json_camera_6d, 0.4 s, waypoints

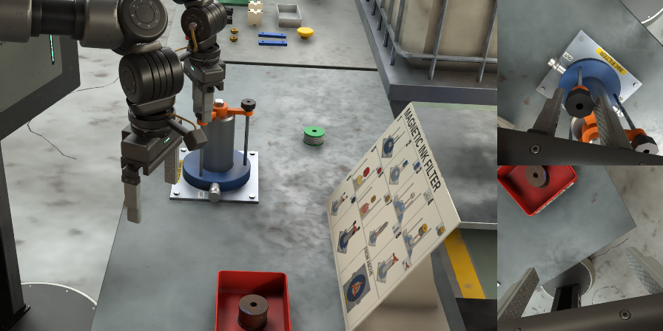R -151 46 1168, -5 85 53, -38 47 -79, 110. L -100 -116 1591, -5 85 53, -43 -49 76, 39. Base. Camera 947, 5 -85 -53
{"right": {"position": [-0.151, 0.046, 1.168], "rotation": [0.923, 0.243, -0.297, -0.380, 0.473, -0.795], "gripper": 0.110}, "left": {"position": [-0.100, -0.116, 1.591], "rotation": [-0.902, 0.187, -0.390, -0.429, -0.494, 0.756], "gripper": 0.039}, "base": [0.000, 0.000, 0.000]}

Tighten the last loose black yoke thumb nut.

{"right": {"position": [-0.151, 0.046, 1.168], "rotation": [0.923, 0.243, -0.297, -0.380, 0.473, -0.795], "gripper": 0.110}, "left": {"position": [-0.101, -0.116, 1.591], "rotation": [-0.120, 0.520, -0.846, -0.992, -0.103, 0.077], "gripper": 0.000}, "base": [0.000, 0.000, 0.000]}
